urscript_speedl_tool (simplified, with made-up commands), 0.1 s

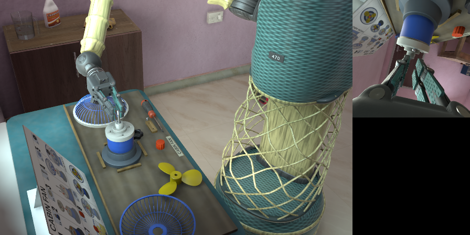R -175 699 987, 49 21 -85, 87 0 50, 18. Camera 864, 1 59 81, 100 -2 0

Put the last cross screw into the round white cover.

speedl(in_tool([0.042, 0.129, -0.040, -1.15, 0.90, -0.51]), a=5)
rq_move(214)
